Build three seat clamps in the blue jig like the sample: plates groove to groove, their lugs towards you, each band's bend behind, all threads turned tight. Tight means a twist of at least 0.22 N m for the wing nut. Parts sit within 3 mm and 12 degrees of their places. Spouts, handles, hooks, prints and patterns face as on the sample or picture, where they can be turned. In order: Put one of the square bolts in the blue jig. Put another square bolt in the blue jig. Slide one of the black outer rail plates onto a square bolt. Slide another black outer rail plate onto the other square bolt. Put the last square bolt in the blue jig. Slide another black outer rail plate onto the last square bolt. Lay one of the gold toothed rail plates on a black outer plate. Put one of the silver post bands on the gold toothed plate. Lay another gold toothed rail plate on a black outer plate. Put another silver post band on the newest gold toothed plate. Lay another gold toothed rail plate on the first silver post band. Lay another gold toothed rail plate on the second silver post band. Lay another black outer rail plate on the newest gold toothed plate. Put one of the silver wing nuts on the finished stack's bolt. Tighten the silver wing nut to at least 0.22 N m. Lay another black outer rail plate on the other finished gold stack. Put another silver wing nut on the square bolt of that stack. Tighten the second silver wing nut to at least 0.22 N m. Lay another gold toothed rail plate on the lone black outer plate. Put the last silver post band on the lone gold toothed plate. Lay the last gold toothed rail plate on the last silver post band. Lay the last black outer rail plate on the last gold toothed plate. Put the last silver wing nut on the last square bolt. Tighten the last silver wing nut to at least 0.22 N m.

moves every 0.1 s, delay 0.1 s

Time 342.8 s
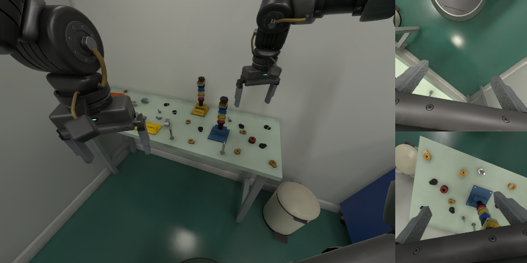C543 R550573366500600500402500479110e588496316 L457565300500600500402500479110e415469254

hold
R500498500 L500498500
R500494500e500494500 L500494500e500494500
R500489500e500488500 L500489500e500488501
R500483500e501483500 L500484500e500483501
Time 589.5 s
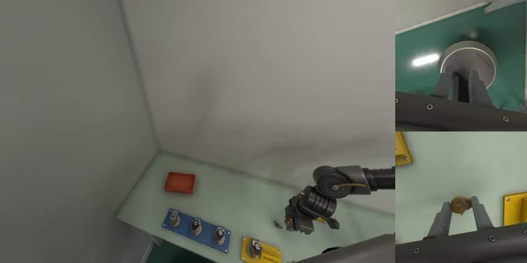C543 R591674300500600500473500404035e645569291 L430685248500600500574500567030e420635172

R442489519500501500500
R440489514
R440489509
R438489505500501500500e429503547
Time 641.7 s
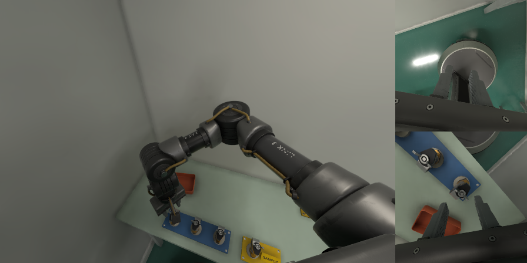C543 R475654304500600500423500436046e525567332 L430686248500600500574500567030e420636172

hold
hold
hold
hold
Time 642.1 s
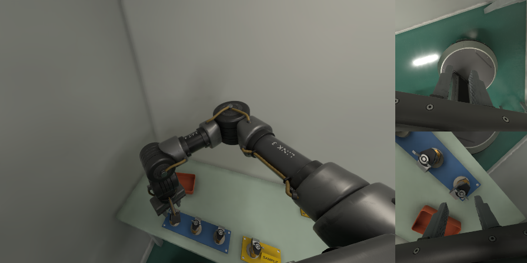C543 R475654304500600500423500436046e525567332 L430686248500600500574500567030e420636172

hold
hold
hold
hold
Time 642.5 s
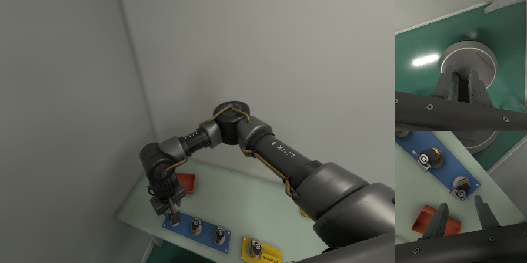C543 R475654304500600500423500436046e525567332 L430686248500600500574500567030e420636172

done
